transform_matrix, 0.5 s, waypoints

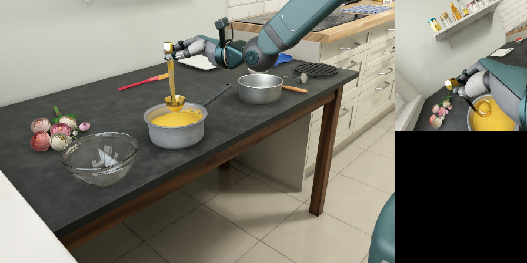R 690 115 1033, 69 68 -25, 71 -69 10, 0, tips 15 39 124, 23 53 126, 6 52 124. Camera 27 646 1247, 65 -61 -45, -69 -72 -3
matrix: 0.105 0.713 0.693 0.690 0.250 -0.694 0.676 0.115 0.963 0.102 -0.250 1.033; gripper: 0.000; thumb: 0.015 0.039 0.124; index: 0.023 0.053 0.126; middle: 0.006 0.052 0.124

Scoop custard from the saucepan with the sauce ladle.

matrix: 0.060 0.779 0.624 0.682 0.262 -0.615 0.743 0.178 0.963 0.119 -0.241 1.033; thumb: 0.016 0.050 0.120; index: 0.022 0.045 0.122; middle: 0.006 0.048 0.122
